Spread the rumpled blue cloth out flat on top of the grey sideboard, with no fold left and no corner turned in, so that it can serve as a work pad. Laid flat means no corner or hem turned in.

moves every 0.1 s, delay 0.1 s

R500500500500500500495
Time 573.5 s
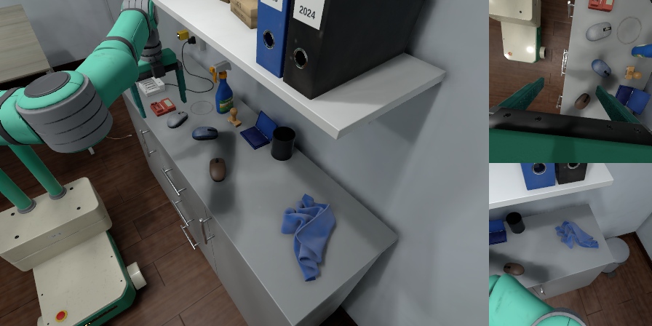C548 R434642439500600500582500557128e430570342

R505502495500501498500
R514505487501504496491
R523507478502506494500
R530510471503508492492
R534512468503509490500
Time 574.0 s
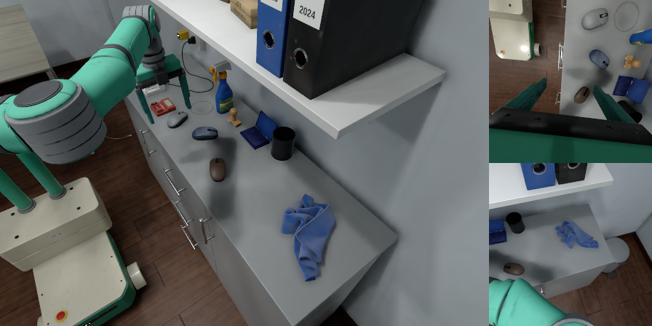C548 R445646429511599503587489548107e428571332

R535513466503509489492
R535512467503510489500
R535512466503510489491
R535512467503510489500
R535512466503510489492
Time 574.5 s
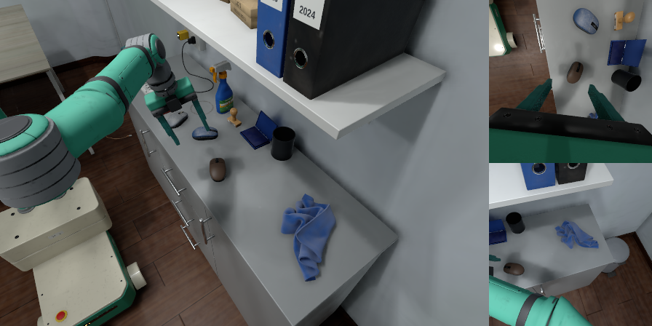C548 R464653411531595504590469531081e424573315

R535512467503510489500
R535513466503510489491e490514474
R535513467503510488500
R535512466503510488492
R535512467503510489500
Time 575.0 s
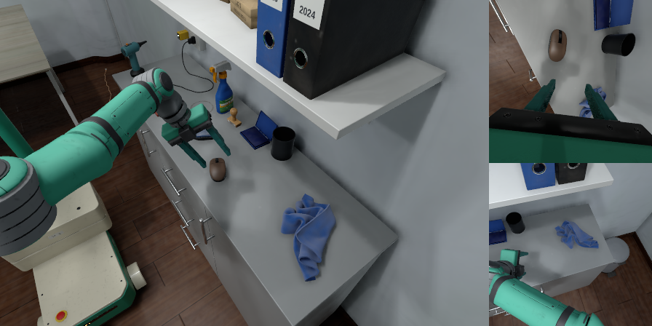C548 R482659394549587502586451513065e419580301

R535512467503510489492
R535512467503510488500
R535512466503510488491
R535513466503510489500
R536512466503510489492
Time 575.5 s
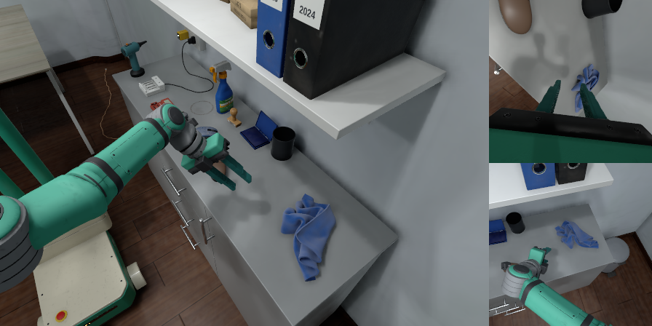C548 R501666376565576496576435495048e414590293

R536512467503510488500
R535513467503510488492
R534513467503510489500
R533511469503509490496
R528509474502507491500
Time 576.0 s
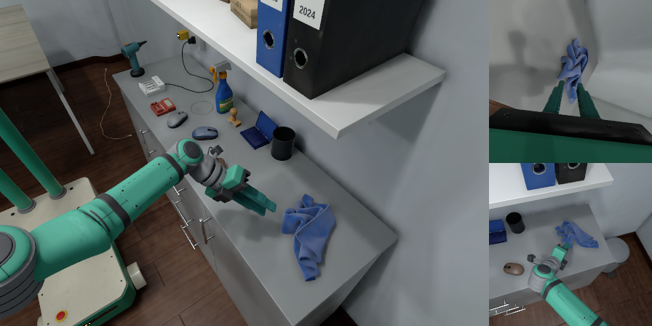C548 R520672358577562488559422478028e411603291

R521507480501505493500
R512505489501503496500
R505502496
hold
hold
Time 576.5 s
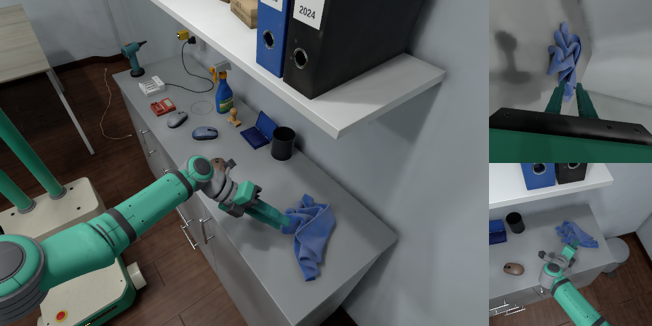C548 R526675353580558485553419474028e410608291

R500500500
R499499500
R501501501
R507505499500500500500
R514510497500500500497
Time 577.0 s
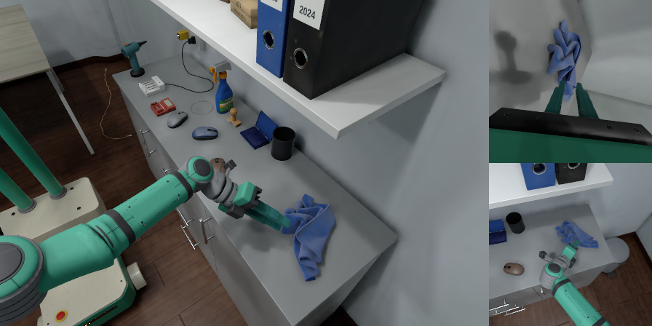C548 R527676351580558484553419474028e410608291

R517513497
R517513494
R515511491e503503507
R513510493e503502506
R512508495
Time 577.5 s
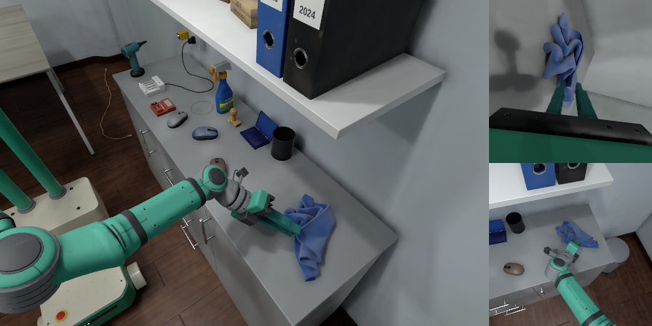C548 R536682350580558484553419474025e413611297

R510507496
R506504498
hold
R500500501
R499500501500500500475
hold
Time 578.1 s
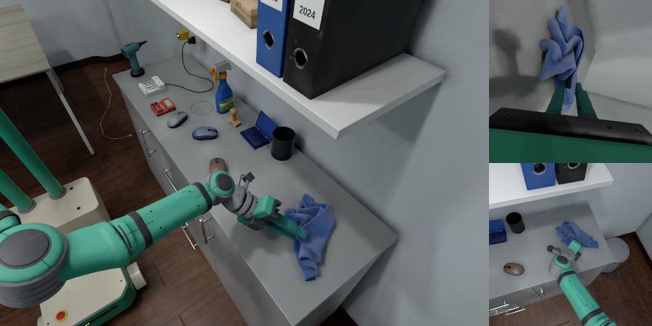C548 R538684349580558484553419474025e413612298

hold
hold
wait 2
R495489499501500501500
R488476498501500502500
R482465496501500504500
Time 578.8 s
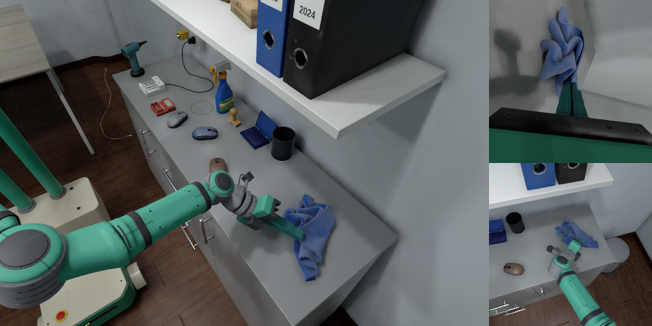C548 R537681348580558485553420473003e412609295

R479459495501500505500
R478457495501500506500e493463480
R476456495502500506500e492462481
R474456495503501506500e490463481
R473457494503501506500
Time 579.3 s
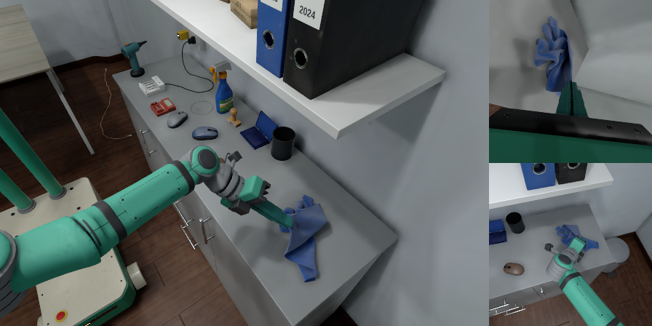C548 R525659346575565486560425471003e408591284

R471459495504502506500
R469460495505503506500
R467461495506504506500
R465463495507505506500
R462465495509506505500
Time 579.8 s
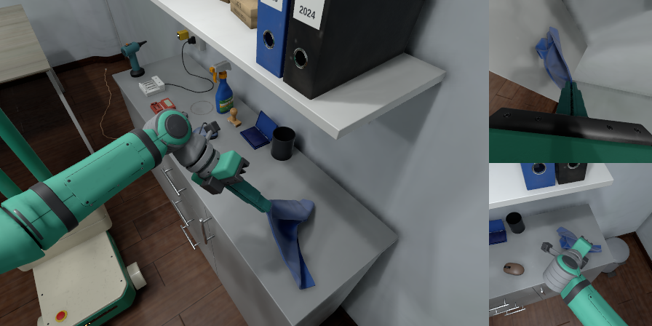C548 R508637343567573489565434462003e399576275

R461467495510506505500
R459469494510507506500
R459470495511508506500
R459474496512509506500
R462480497513510506500
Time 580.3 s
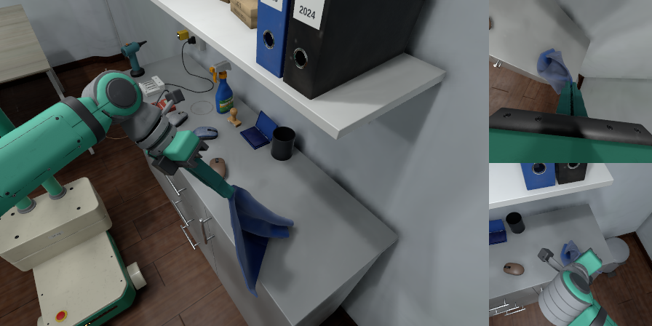C548 R487620340560580495564449443002e386569265

R468490500513512506500
R474500502513513505500
R480508504514513504500
R483513504514513504500
R488516505512512504500
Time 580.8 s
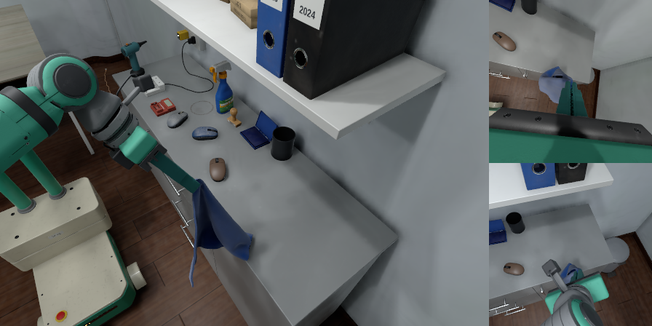C548 R472619341552585503552471420002e380574259

R490516506511511504500
R493513504509509503500
R496509502506506501500
R498505502503503501500
R499502501
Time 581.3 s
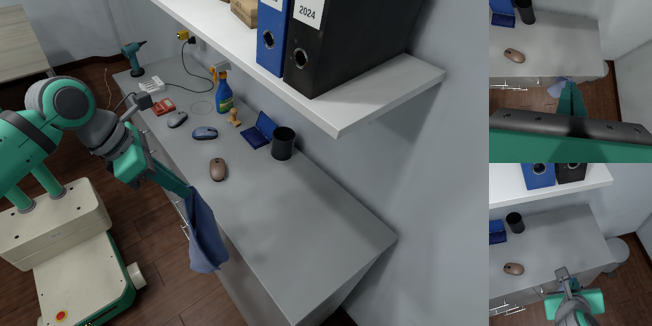C548 R468625343549587509539487409002e378581258

hold
hold
hold
hold
hold
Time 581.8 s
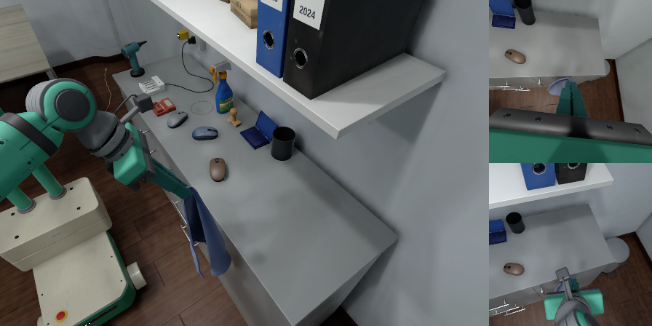C548 R468626343549587509539487409002e379581258

hold
hold
hold
hold
hold
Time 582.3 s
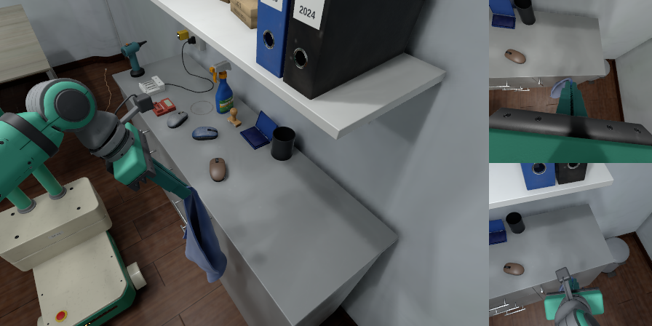C548 R468626343549587509539487409002e379581258

hold
hold
hold
hold
hold
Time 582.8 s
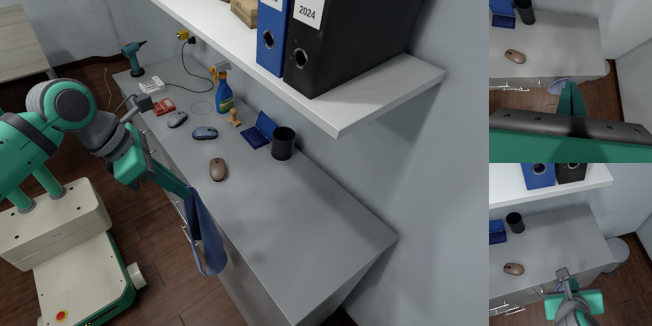C548 R468626343549587509539487409002e379581258

hold
hold
hold
hold
hold
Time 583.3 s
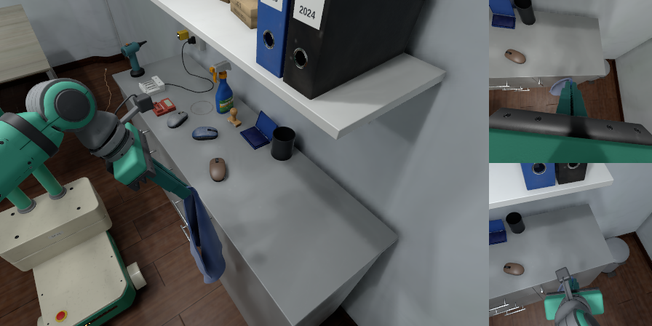C548 R468626343549587509539487409002e379581258

hold
hold
hold
hold
hold
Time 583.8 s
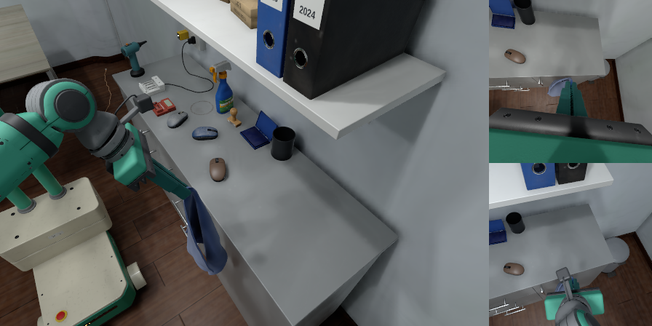C548 R467626343549587509539487409002e378581258

hold
hold
hold
hold
hold
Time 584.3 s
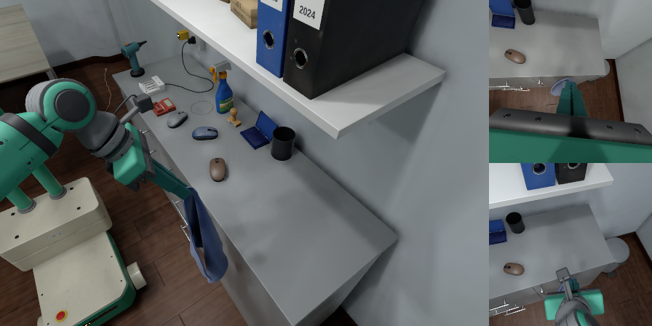C548 R467626343549587509539487409002e379581258

hold
R500500500500501499500
hold
R500500500500500500500
hold
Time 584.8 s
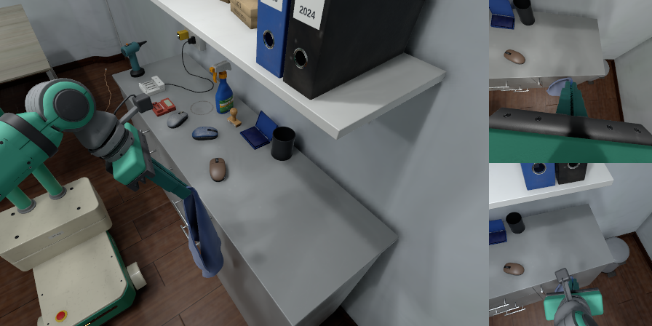C548 R467626343549587508539487409002e379581258

hold
R500499500
hold
hold
hold
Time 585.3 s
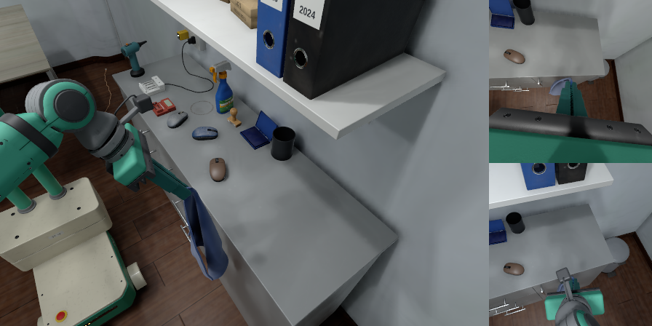C548 R468626343549587509539487409002e379581258

R500500500
hold
R500500498
hold
hold
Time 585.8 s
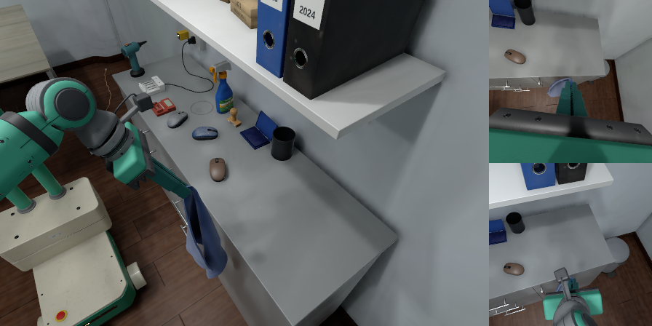C548 R467626343549587508539487409002e378581258

hold
hold
hold
hold
hold
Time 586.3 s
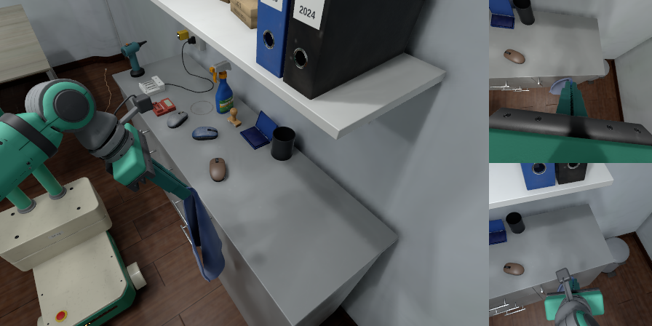C548 R468626343549587508539487409002e378581258

hold
hold
hold
hold
hold
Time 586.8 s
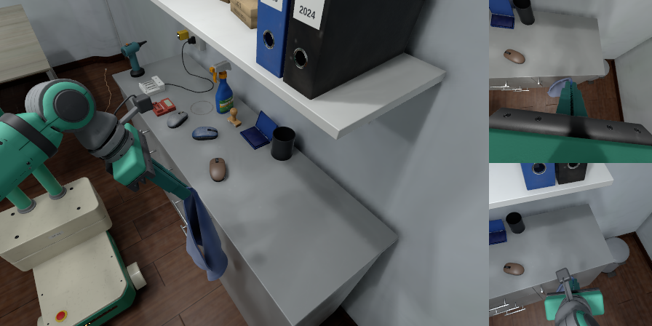C548 R468626343549587508539487409002e378581258

hold
hold
hold
hold
hold
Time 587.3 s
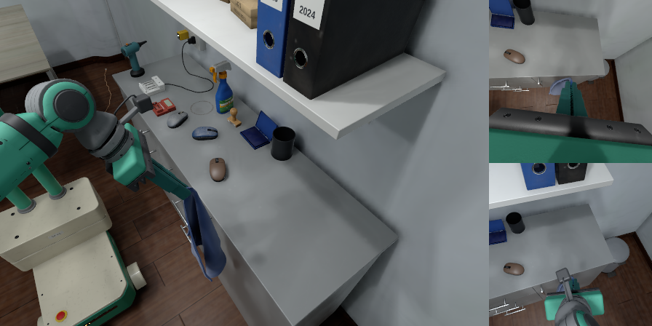C548 R468626343549587508539487409002e378581258

hold
hold
hold
hold
hold
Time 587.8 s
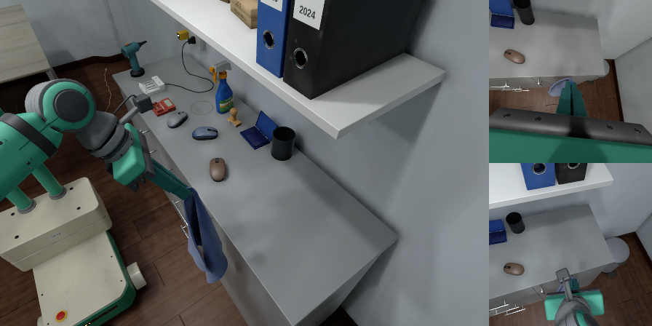C548 R468626343549587508539487409002e378581258

hold
hold
hold
hold
hold
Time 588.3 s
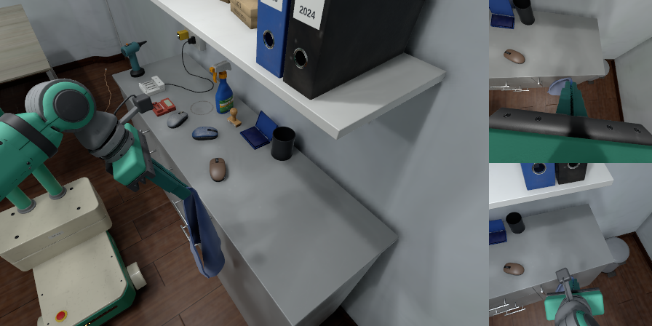C548 R468626343549587508539487409002e378581258

hold
hold
hold
hold
hold
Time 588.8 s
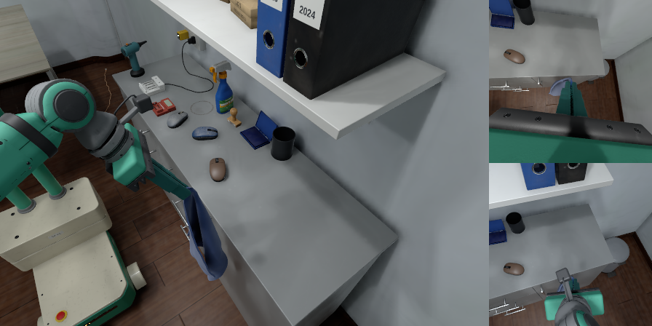C548 R468626343549587508539487409002e378581258

hold
hold
hold
hold
hold
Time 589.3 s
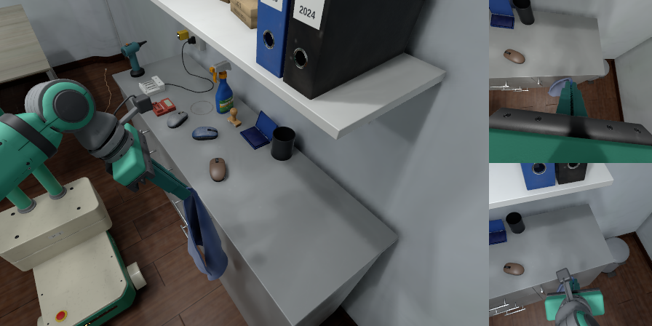C548 R467626343549587508538487409002e378581258

hold
hold
hold
hold
hold
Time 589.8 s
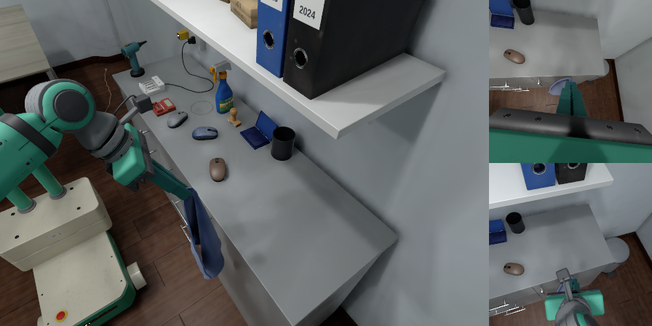C548 R468626343549587508539487409002e378581258

hold
hold
hold
hold
hold
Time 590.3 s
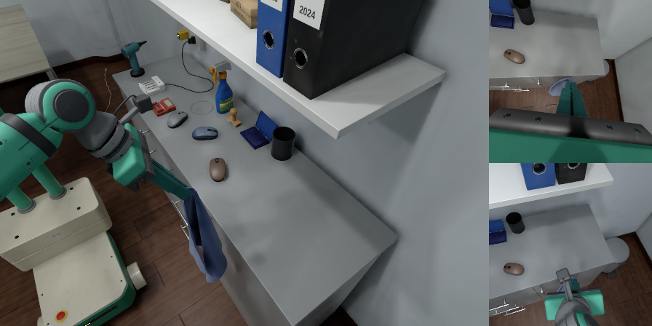C548 R468626343549587508539487409002e378581258

hold
hold
hold
hold
hold
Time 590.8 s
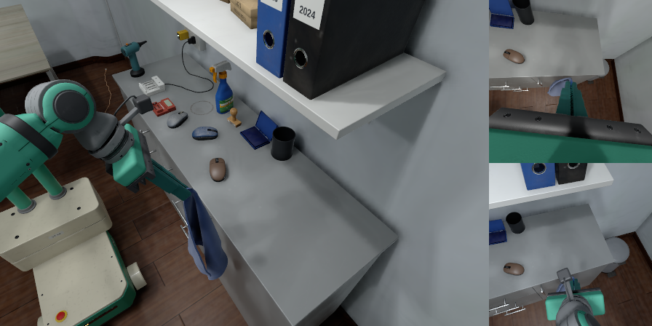C548 R468626343549587509539487409002e378581258

R500500501
hold
hold
hold
hold
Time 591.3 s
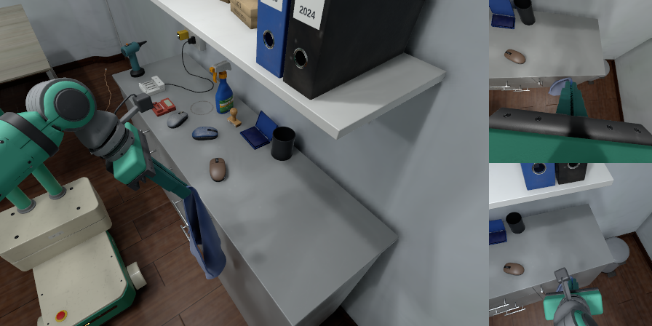C548 R467626343549587509539487409002e379581258

hold
R509505506502500499500
R519512515504500497500
R528518523505499496500
R534520527506499494500
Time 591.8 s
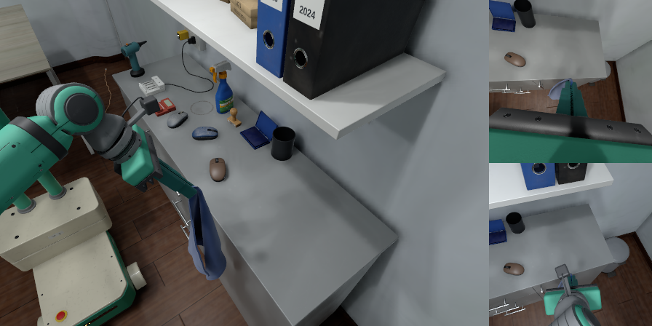C548 R473629347551585512539489408002e383586261

R537522528506499494500
R536522528506499494500
R536523529506498493500
R537524529505498493500
R537525528504498493500
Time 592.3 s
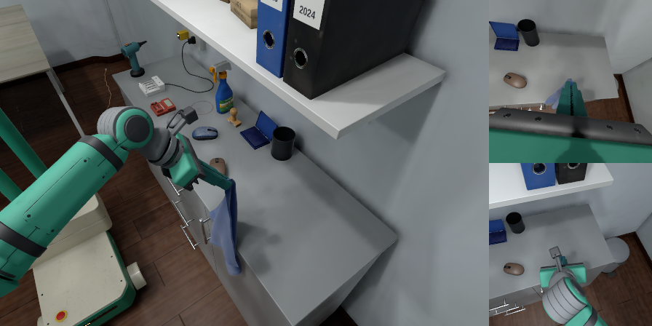C548 R492642363559578522541495409002e395601271

R536525528503497493500
R535526528502497493500
R535527528500497493500
R535528527499496493500
R535528527499496493500
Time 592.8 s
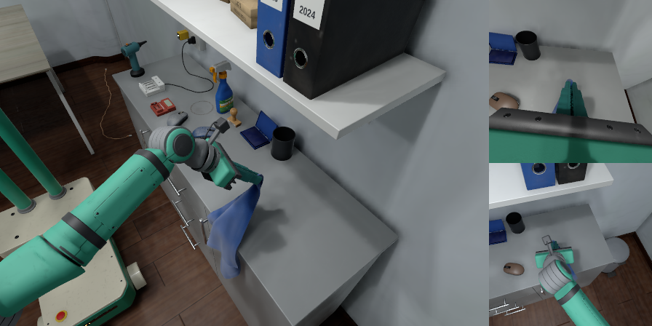C548 R512656378565571527545492411002e405613286

R534528527498495494500
R534527527496495494500
R533525525496495494500e518507533
R532523524495495493500e517504533
R530522523494494494500e516503534
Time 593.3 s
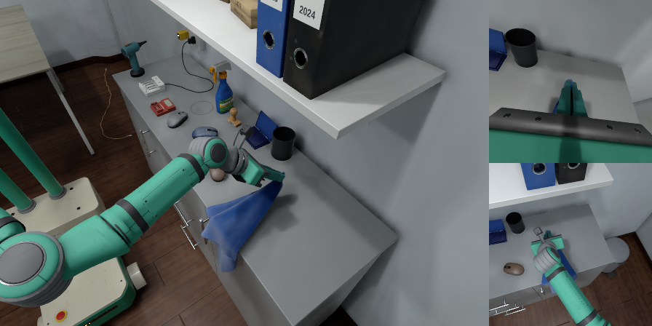C548 R530671392570566529552482416002e414618304

R529521523493494495500
R530521523493494495500
R530521523492493494500
R529521523491493494500
R528519521492494495500
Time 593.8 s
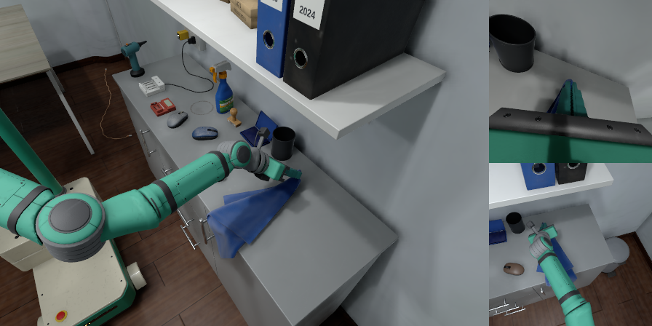C548 R546683405572563529559466427002e423619326

R524516518493495496500
R518511513494496497526
R510505508
R504500502499499499500
hold
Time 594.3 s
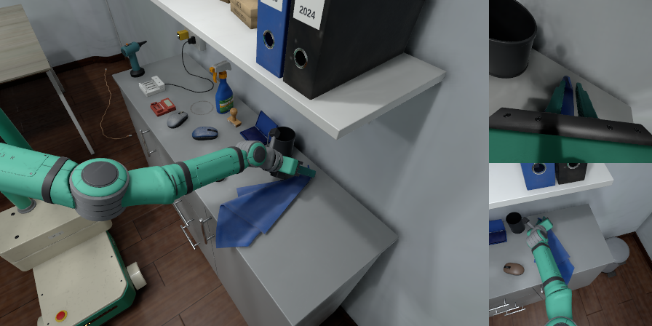C548 R555689412573562528562456434028e425619341

hold
R500502501
hold
hold
hold
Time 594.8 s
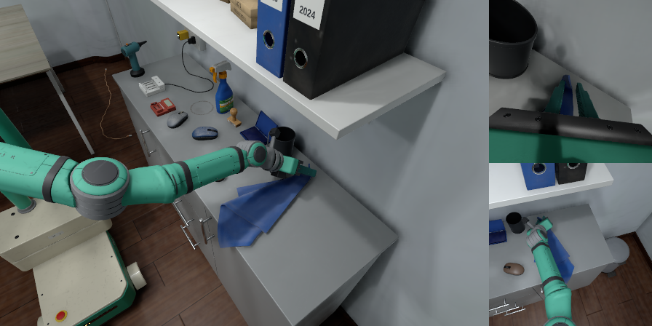C548 R556689412573562528562456435028e425619341

R502491499
R503480497500501500508
R496474490501502502500
R485476484502504504518e500484467
R474479477502505506500
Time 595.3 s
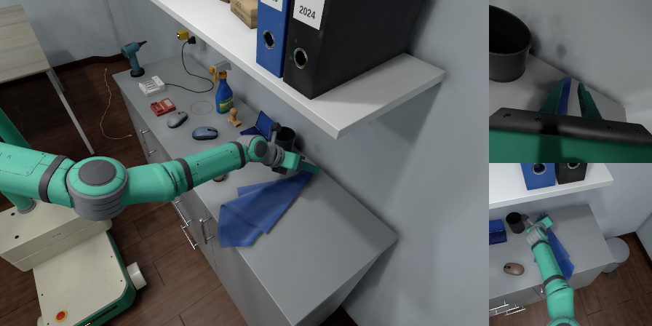C548 R554681409573563527561458433048e426613333

R466484474502506507513
R463486474503506508500
R463486470503507509512
R463485469503507509500
R464486469503507508513
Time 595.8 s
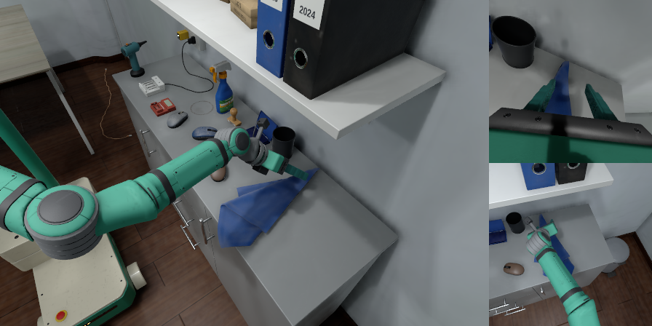C548 R536673396567571522557469424074e420609310

R464487469502507508500e486487464
R463486470502507509512
R462486470503507509500
R462487472503507509513
R463486472503507509500
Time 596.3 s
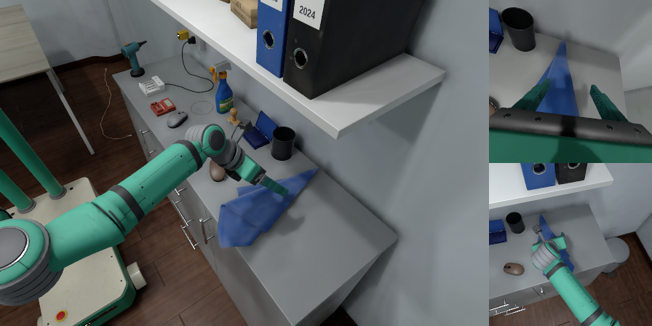C548 R514664377558579517549482415112e411603291

R463486472502506509511
R464487472502506508500
R467488475502506507505
R474490479502505506500
R481493485501503505500
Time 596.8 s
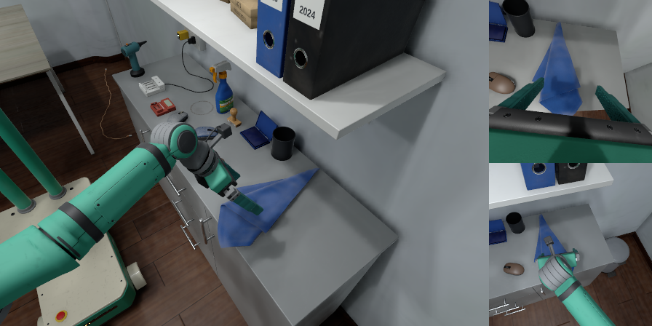C548 R498658365551585515542491410128e401599277

R490497492501502503500
hold
R500500500500500501500
hold
hold
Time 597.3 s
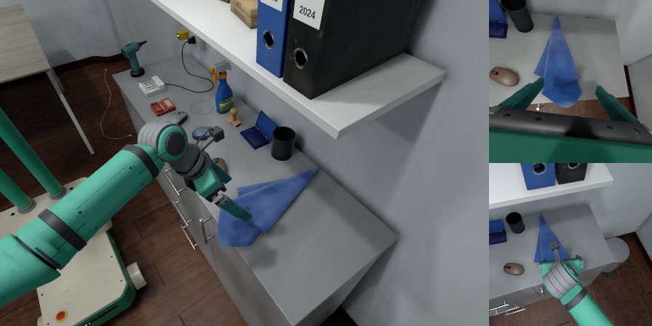C548 R494657362548587515540493409128e400598276

R501503500500504500493
R502507501501509501481
R503512503501513501500
R505514503501516501488
R505516504501518501500
